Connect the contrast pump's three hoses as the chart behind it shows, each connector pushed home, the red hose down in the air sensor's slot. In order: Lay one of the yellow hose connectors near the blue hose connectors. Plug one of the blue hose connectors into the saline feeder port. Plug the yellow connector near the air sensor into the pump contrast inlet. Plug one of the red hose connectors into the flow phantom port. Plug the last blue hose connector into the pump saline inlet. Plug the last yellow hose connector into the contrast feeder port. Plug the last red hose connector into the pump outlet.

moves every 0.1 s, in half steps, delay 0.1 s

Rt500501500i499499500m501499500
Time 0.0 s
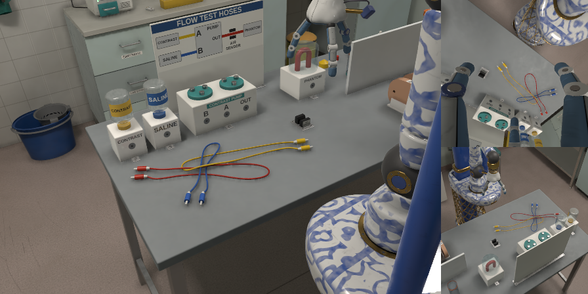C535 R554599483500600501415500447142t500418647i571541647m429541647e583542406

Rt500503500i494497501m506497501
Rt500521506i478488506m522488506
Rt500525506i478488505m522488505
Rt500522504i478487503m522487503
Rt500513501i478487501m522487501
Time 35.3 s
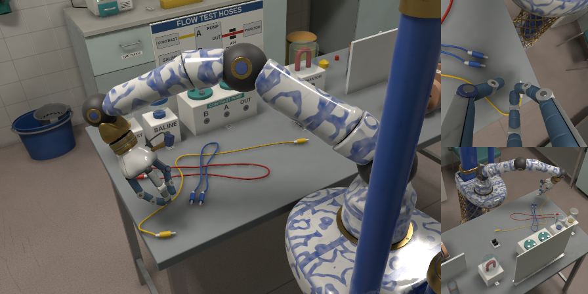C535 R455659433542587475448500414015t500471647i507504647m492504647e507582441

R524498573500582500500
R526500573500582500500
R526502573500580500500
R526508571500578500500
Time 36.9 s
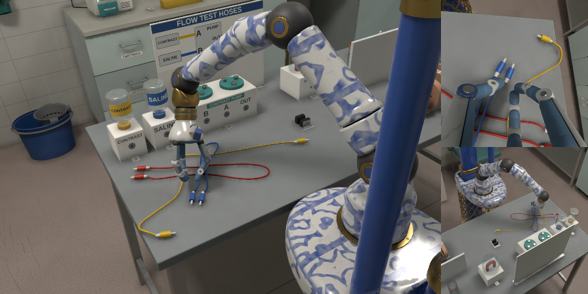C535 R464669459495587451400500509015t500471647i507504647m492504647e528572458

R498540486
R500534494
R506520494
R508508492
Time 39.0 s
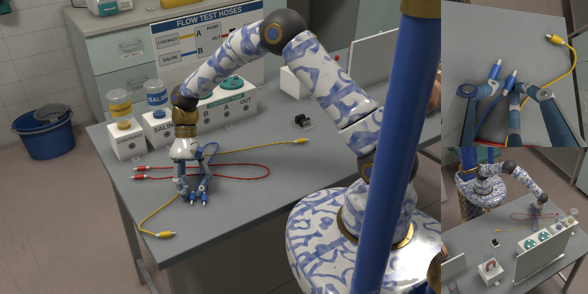C535 R464677455496587451400500507013t500473646i508504647m494504645e526574458

Rt500499501
Rm490503506
hold
Rm489504506
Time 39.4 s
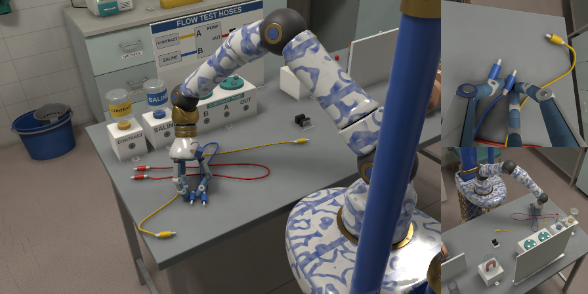C535 R464677455496587451400500507013t500472647i508504647m494503646e526574458

Rt500504500i496498500m502499500
Rt500506500i495498500
R500508500i495498499
R500508500t500508497i487494492m510494494
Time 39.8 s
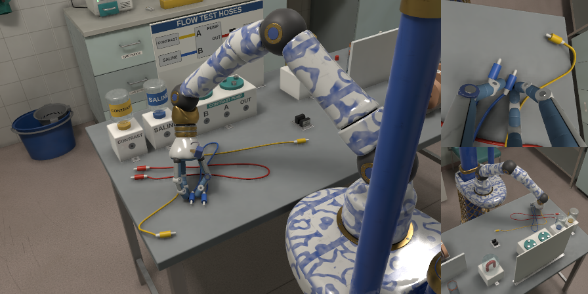C535 R464677455496587450400500507010t500475647i508504649m496503647e526575458

Rt500520490i473485478m524486480
R500510498t500531482i462480462m534480464
Rt500531482i461480460m535480462
R498508500
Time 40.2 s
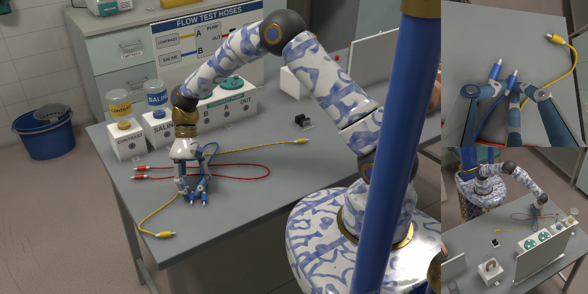C535 R465678455497587450400500507005t500478645i507501647m498502645e526575458

hold
hold
R498490500
R498470500
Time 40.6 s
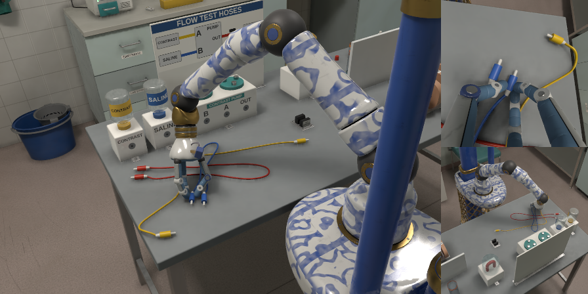C535 R465678455497587450400500507005t500478645i507501647m498502645e526575458

R500448502500506502500t500527485i464482464m533480466
R502438508500516500500t500521489i469485473m527483475
R503448520500534500500t500520490i470485475m526484477
R505462530500552500500
